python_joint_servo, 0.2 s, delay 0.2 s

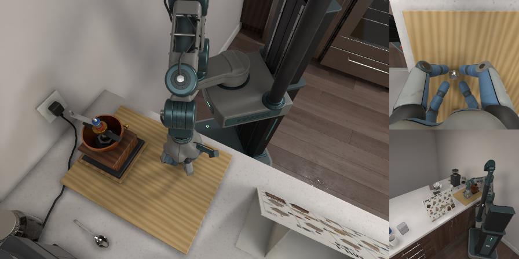R joints -7 -65 7 117 0 55 67, 328 329 953, 0 0 -100, 100 7 0, 40, tips 0 -30 157, 29 0 157, 0 29 157, -29 0 157. Torso joints 580. Base. Camera 377 648 1699, -13 -49 -87, -97 24 1
arm.servo_j([-0.117, -1.131, 0.128, 2.044, -0.001, 0.966, 1.177])
arm.gripper.move(0.040)
arm.move_thumb(0.000, -0.030, 0.157)
arm.move_index(0.029, 0.000, 0.157)
arm.move_middle(0.000, 0.029, 0.157)
arm.move_ring(-0.029, 0.000, 0.157)
torso.move(0.580)
base.move(0.000, 0.000, 0.000)

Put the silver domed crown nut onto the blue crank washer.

arm.servo_j([-0.117, -1.130, 0.155, 2.061, -0.001, 0.924, 1.177])
arm.gripper.move(0.039)
arm.move_thumb(0.000, -0.029, 0.157)
arm.move_middle(0.000, 0.029, 0.158)
arm.move_ring(-0.030, 0.000, 0.157)
